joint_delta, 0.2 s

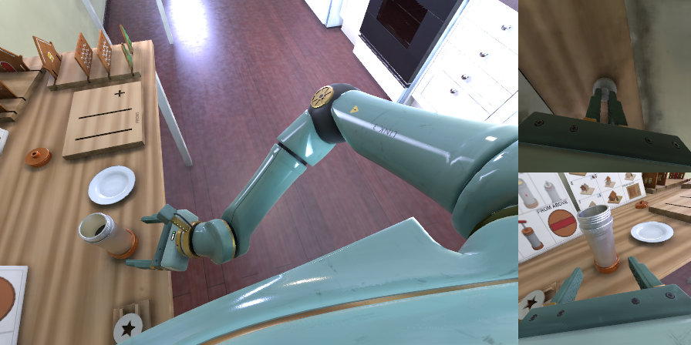R joints 70 5 -128 100 -20 -53 -54, 343 151 62, 43 82 -38, 89 -46 1, 82. L joints 66 82 -115 45 147 -62 -71, 232 748 37, 0 0 -100, 60 80 0, 13. Torso joints 426. Base. Camera 103 -25 588, 49 -20 -85, -37 -93 0

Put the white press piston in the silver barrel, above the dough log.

R500501500501500499500500 L545537517544438470545497 B500500500
